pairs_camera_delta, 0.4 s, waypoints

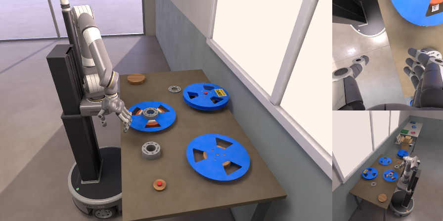R -275 76 1237, -1 81 58, 99 10 -12, 103, tips 0 -64 176, 30 62 178, 0 62 178, -30 61 178. Base. Camera 937, 1 -81 -59

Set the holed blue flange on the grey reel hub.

position x=+0 y=+0 z=+0 grip=-1 thumb thumb_x=+0 thumb_y=+0 thumb_z=+0 index index_x=+0 index_y=+0 index_z=+0 middle middle_x=+0 middle_y=+0 middle_z=+0 ring ring_x=+0 ring_y=+0 ring_z=+0 | base forward=+32 left=-2 turn_left=-6.2
